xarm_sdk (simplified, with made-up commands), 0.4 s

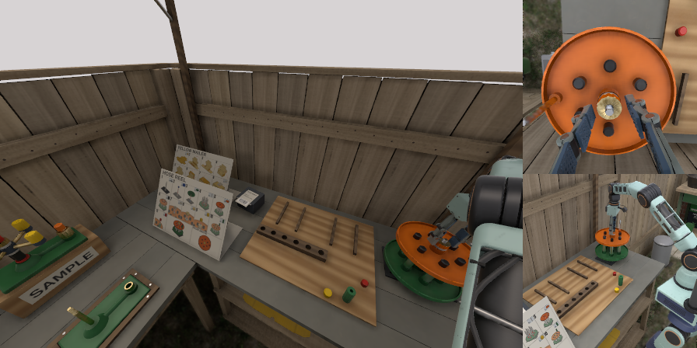R 659 -63 209, 1 1 -100, -51 86 0, 52. Base. Camera -12 191 728, 64 52 -57, 63 -77 0
arm.set_servo_cartesian([659.0, -63.5, 208.7, -180.0, 0.9, -149.1])
arm.set_gripper_position(323)
base.move(0.0, 0.0, 0.0)

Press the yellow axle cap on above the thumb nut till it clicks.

arm.set_servo_cartesian([644.0, -54.8, 263.2, -179.9, 0.5, -141.4])
arm.set_gripper_position(274)
base.move(0.1, 0.0, 0.0)
